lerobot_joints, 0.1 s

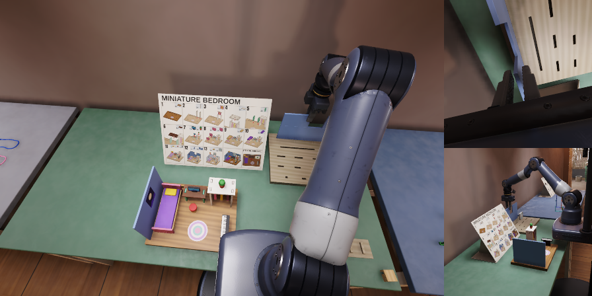R joints 13 55 59 0 66 -103, 624 -133 171, 0 0 -100, -100 0 0, 17. Torso joints 573. Base. Head 5 55. Camera 13 160 787, 57 5 -82, 10 -100 0
{"j1.pos": 13.2, "j2.pos": 55.4, "j3.pos": 58.5, "j4.pos": -0.1, "j5.pos": 65.9, "j6.pos": -103.3, "grip.pos": 15, "t1.pos": 572.7, "forward.pos": 0.0, "left.pos": 0.0, "turn_left.pos": 0.0, "pan.pos": 5.5, "tilt.pos": 55.2}

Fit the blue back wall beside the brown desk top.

{"j1.pos": 13.2, "j2.pos": 56.1, "j3.pos": 58.8, "j4.pos": -0.1, "j5.pos": 64.9, "j6.pos": -103.3, "grip.pos": 15, "t1.pos": 572.7, "forward.pos": 0.0, "left.pos": 0.0, "turn_left.pos": 0.0, "pan.pos": 5.4, "tilt.pos": 55.2}
